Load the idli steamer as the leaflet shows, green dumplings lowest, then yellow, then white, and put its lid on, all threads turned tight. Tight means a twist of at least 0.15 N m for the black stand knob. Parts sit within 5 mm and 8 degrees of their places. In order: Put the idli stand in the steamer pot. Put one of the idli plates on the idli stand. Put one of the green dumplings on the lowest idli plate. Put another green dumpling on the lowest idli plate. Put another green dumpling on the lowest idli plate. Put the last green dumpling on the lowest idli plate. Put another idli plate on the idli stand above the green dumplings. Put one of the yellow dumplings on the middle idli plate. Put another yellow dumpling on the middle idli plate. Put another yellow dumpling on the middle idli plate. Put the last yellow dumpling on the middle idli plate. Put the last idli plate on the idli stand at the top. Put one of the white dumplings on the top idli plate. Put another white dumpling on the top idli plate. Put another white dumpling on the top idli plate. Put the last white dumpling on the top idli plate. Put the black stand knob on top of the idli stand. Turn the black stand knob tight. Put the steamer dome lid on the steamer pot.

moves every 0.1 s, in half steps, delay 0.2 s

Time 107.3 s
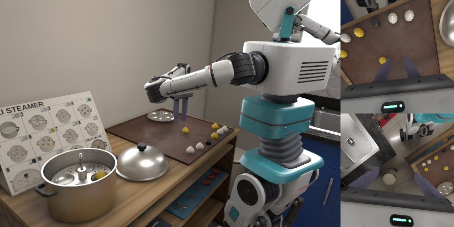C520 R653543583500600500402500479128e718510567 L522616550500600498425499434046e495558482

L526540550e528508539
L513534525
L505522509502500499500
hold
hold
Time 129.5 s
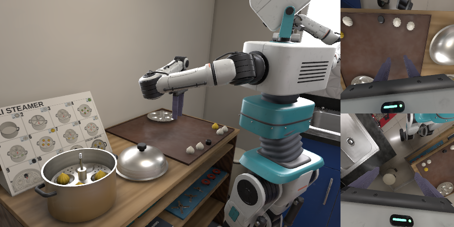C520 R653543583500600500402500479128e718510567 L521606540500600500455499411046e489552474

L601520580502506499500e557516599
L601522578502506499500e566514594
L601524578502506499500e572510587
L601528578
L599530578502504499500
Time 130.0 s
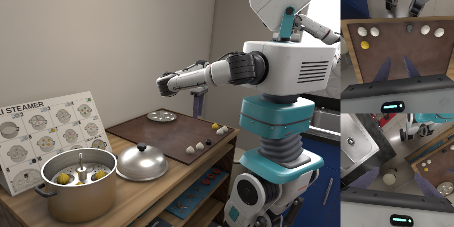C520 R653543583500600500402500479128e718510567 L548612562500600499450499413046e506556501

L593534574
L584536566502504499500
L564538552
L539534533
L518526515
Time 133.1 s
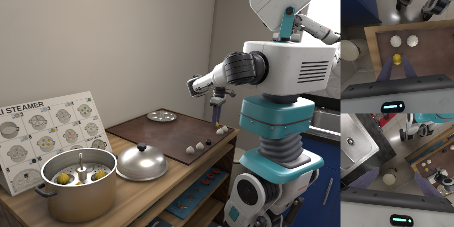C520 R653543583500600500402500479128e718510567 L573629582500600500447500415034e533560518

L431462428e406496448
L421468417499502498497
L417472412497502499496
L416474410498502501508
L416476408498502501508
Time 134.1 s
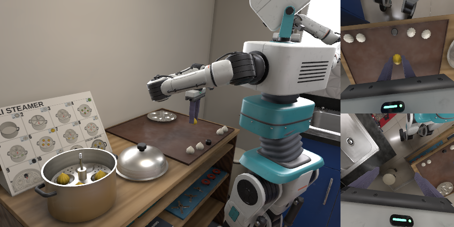C520 R653543583500600500402500479128e718510567 L530611535500600502445501417031e491555475

L414476409497502499500
L415478411497502499500
L416478410498504501500
L417476412
L415476413498502501500
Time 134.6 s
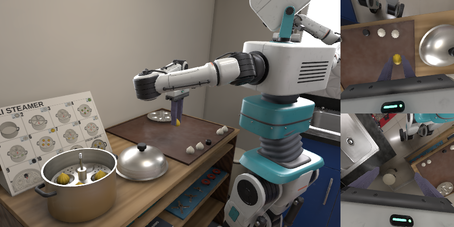C520 R653543583500600500402500479128e718510567 L507605510500600501442501418031e485543441

L415478411498502501500
L415476411
L416476410498502501500
L416476410498504501500
L417476412e543462439
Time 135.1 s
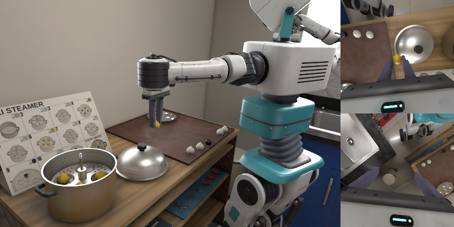C520 R653543583500600500402500479128e718510567 L486599487500600500441500419031e494527413

L416476410
L415476411500502500500
L416478410498504501500
L416480410
L415482411499502503500
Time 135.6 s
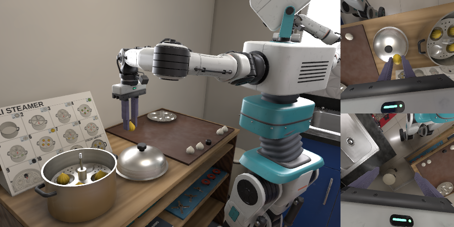C520 R653543583500600500402500479128e718510567 L462592462501600501439501421031e504518400

L415484411
L417488412
L423498418498502501500
L434508430
L454518452
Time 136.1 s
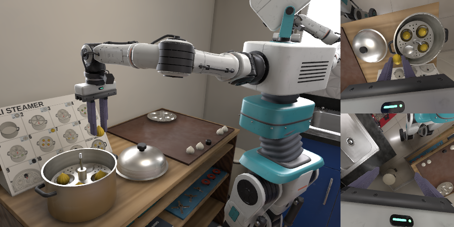C520 R653543583500600500402500479128e718510567 L440588438501600501438501421031e504517400

L475524475
L489516491
hold
hold
hold
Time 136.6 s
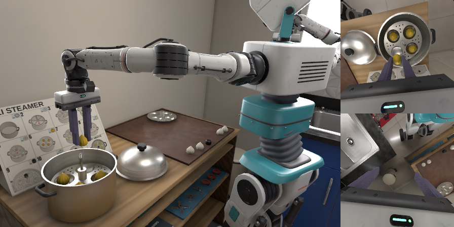C520 R653543583500600500402500479128e718510567 L433592430500600500438500422031e502519402

L501518502
L501540502
L501562502
L500576500
L500578500
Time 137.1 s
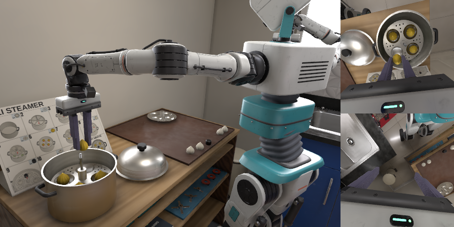C520 R653543583500600500402500479128e718510567 L433600431500600500438500422031e501520403

L500570500
L500550500
L500530500
L500514500
hold
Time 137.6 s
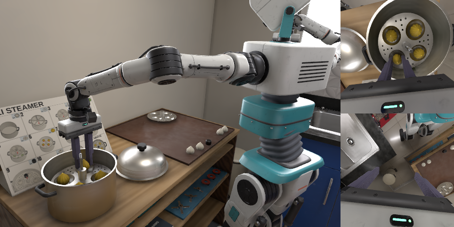C520 R653543583500600500402500479128e718510567 L433617431500600500438500422031e499523406

L500500500
hold
L500500500500500500515
hold
hold
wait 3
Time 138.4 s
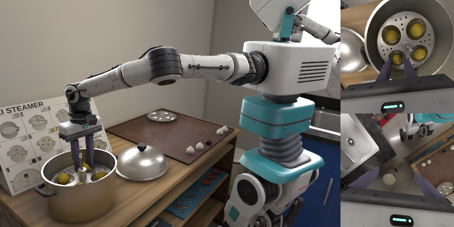C520 R653543583500600500402500479128e718510567 L433617431500600500438500422046e498523406

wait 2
L500476500
L501448502
L504420511501502502500e518490479
L509402526
L518402553503502503500
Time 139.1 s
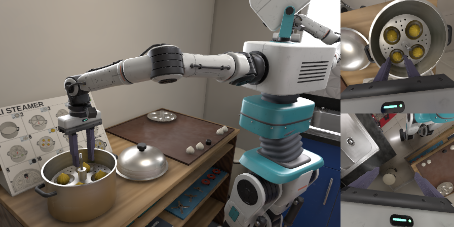C520 R653543583500600500402500479128e718510567 L434604433499600500437500422046e501521403

L528416581506504504500
L534434605506504504500
L537450614506504504500
L539464620506506506500
L539472622507508508500
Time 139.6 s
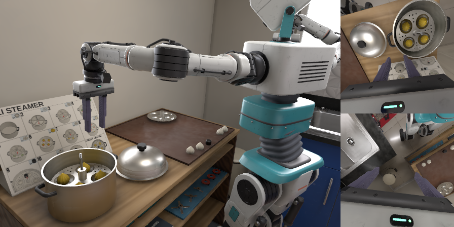C520 R653543583500600500402500479128e718510567 L441585455495600504435500424046e501520403

L540482624509508508500
L541492626511506507500
L541500626511506507500
L539504626510508509500
L539510626510508509500
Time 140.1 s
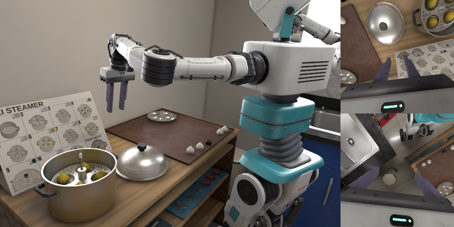C520 R653543583500600500402500479128e718510567 L453581493486598513430500429046e493527414

L541514626511508509500
L540520624511508509500
L539522622511508509500e481534580
L539526622511510509500e486530583
L539528622511508509500e492530587
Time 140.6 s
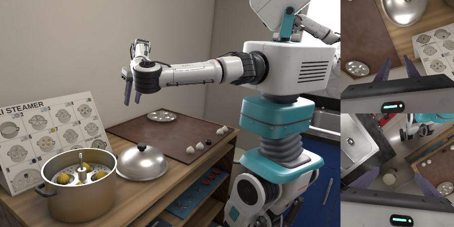C520 R653543583500600500402500479128e718510567 L463585524480595522425500434046e485537436

L539530622511508509500
L539530622511508509500
L539534620511508509500
L541536619511508509500
L541538619511508507500
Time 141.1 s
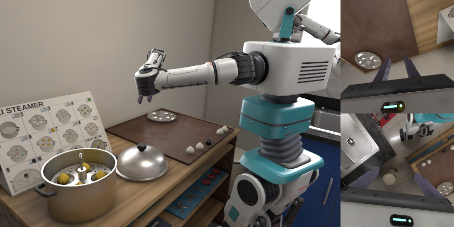C520 R653543583500600500402500479128e718510567 L473594558474591533420500440046e485546462

L538540618511506507500
L538540618511506507500
L538542618511506507500e546516586
L538546616510506505500
L536548612508506506500
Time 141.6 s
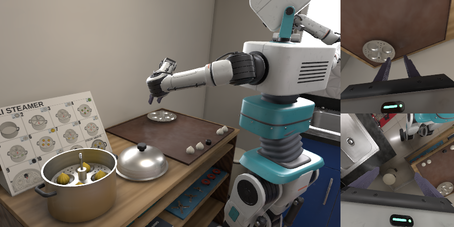C520 R653543583500600500402500479128e718510567 L485605592471586543417500445046e496553488

L532550601508504504500
L527550586506504504500
L517546556503502503500
L508536529503500501500
L499522511
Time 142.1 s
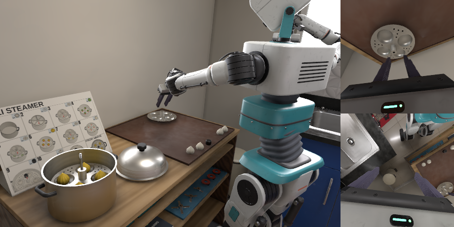C520 R653543583500600500402500479128e718510567 L494618618470582548415500448046e515556509

hold
hold
hold
hold
L496524501
L495546504
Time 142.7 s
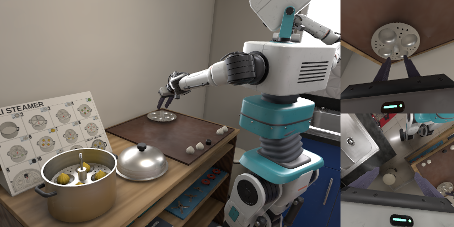C520 R653543583500600500402500479128e718510567 L494620618470582549415500448046e517557511

L497550503
L498540501
L500522500
hold
hold
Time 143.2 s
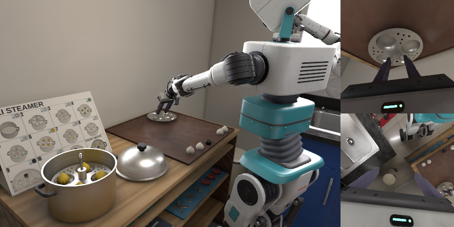C520 R653543583500600500402500479128e718510567 L493631619470582549415500448046e522559513

L500500500500500500460
L500500500500500500460
L500500500500500500460
L500500500500500500460
hold
hold
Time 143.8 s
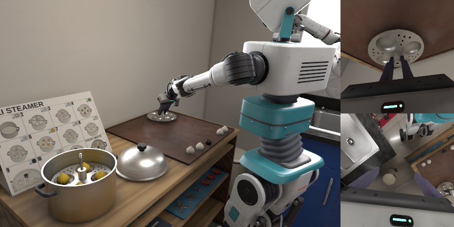C520 R653543583500600500402500479128e718510567 L493631619470582549415500448024e522559513

L500498500
L500484500
L499466498
L494452483
L489450462e436492454
L479456433
L473462410
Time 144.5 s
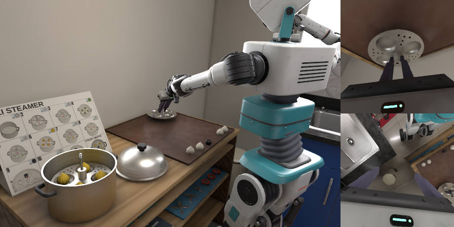C520 R653543584500600500402500479128e718510567 L492623616470582549415500448024e513558507

L469468392
L468470386
L466470383498498501500
L466472381e449482388
L464474381e457472386
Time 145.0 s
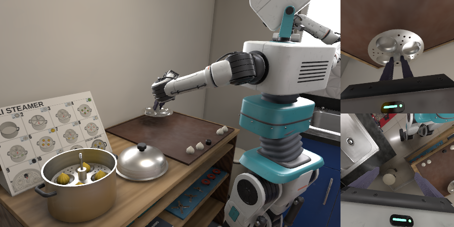C520 R653543583500600500402500479128e718510567 L484613589470582549415500448024e493558478

L464476381498500501500e467466385
L466476383e477462383
L466474383499498503500e487456382
L466474381
L466474381
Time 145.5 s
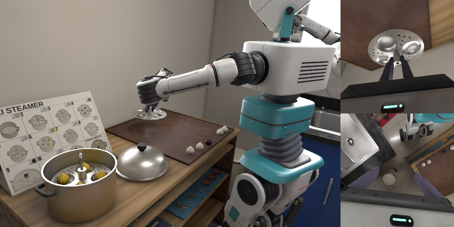C520 R653543583500600500402500479128e718510567 L475606556468581549415498447024e486549446

L464476381
L464474381499498503500
L466474381
L466474383
L464476383
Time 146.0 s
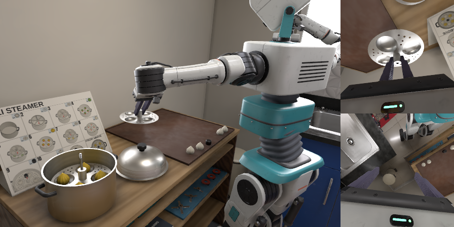C520 R653543583500600500402500479128e718510567 L465599524466581548416496446024e493528414

L464474383499498503500e572426425
L464474381
L466474383
L464474381499498503500
L464474381e574476456
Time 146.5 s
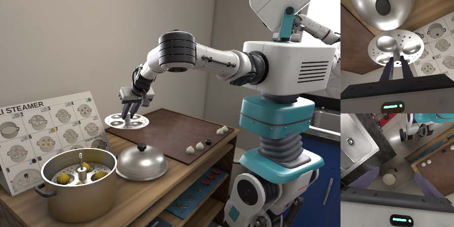C520 R653543583500600500402500479128e718510567 L456592491465581548416496446024e513507395

L464474383e567506456
L466476383498500501500e562524458
L466476383499500503500
L466478383
L466482383
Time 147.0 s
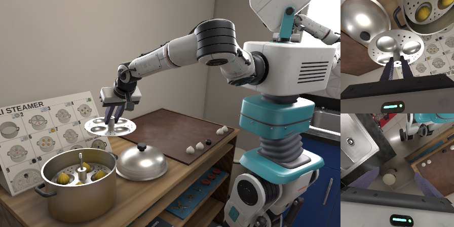C520 R653543583500600500402500479128e718510567 L447585458463580547417494445024e531509383

L466488383
L468496393499498503500
L472504406
L481514432
L487520462
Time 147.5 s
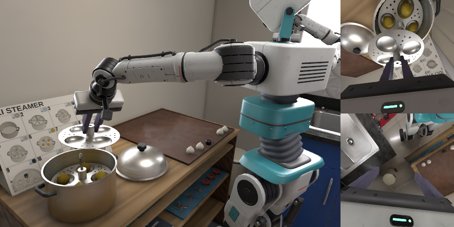C520 R653543583500600500402500479128e718510567 L438582427462580547417494444024e536519379

L495516485
hold
hold
hold
L500514500
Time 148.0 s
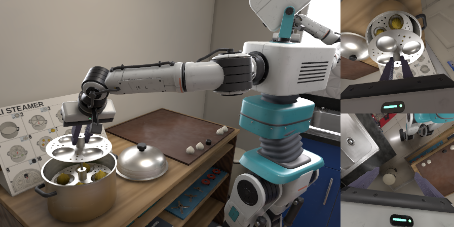C520 R653543583500600500402500479128e718510567 L436585419462580547417493444024e535521379

L501526502
L501524502
L504516501
L504516501
L505518502
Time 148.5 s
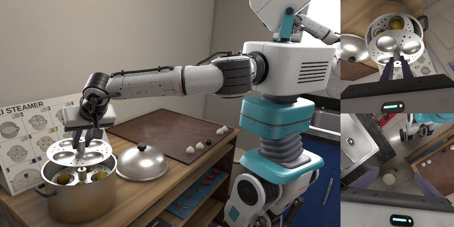C520 R653543583500600500402500479128e718510567 L436590419461580546418493444024e535523379

L505512502
L505506502
L505502502
hold
L505502502501502496500
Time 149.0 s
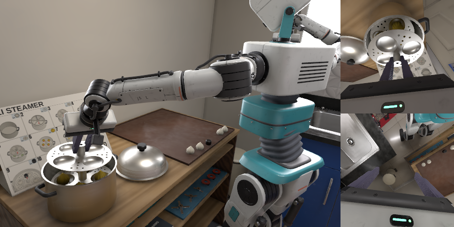C520 R653543583500600500402500479128e718510567 L435593419461579546418492444024e535524379

L503504501502502489500
L501512502502502482500
L501530502502502487500
L503544501
L503540501
L503528501
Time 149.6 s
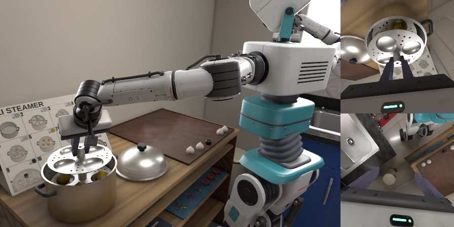C520 R653543583500600500402500479128e718510567 L435597419468582548417500445024e530526381

L503514501
hold
L503502501
hold
L503502501499500498522
hold
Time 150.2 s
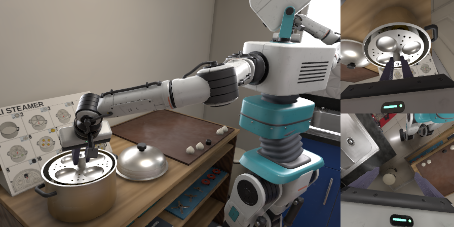C520 R653543583500600500402500479128e718510567 L435603419468582548417500445024e529528382

hold
hold
hold
hold
L500496500
L500478500
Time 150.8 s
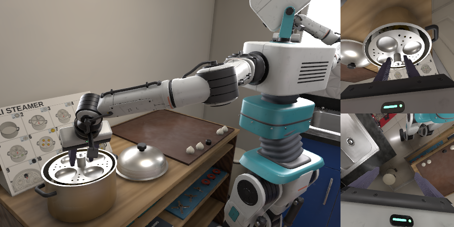C520 R653543583500600500402500479128e718510567 L436603419469582548417501445046e529528382

L501456502
L510438511e509466497
L521430525497500499500
L543444551494502496500
L561466574494504494500
